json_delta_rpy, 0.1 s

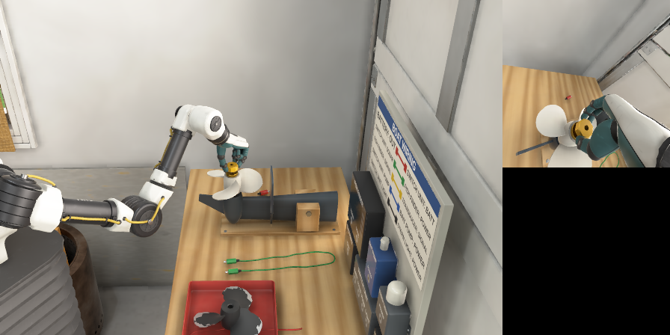R 617 -351 1049, 0 0 -100, 99 -17 0, 30, tips 16 26 124, 24 70 125, 6 71 125, -10 41 57, -22 42 52. Base. Camera -477 -1125 1872, 72 46 -53, 54 -84 -1

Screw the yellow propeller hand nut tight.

{"arm": {"position": {"x": 0.5, "y": 0.5, "z": 0.0}, "rotation": {"roll": 0.0, "pitch": 0.4, "yaw": -12.1}, "grip": 0.15, "middle": {"middle_x": 0.0, "middle_y": 0.9, "middle_z": 0.0}}}
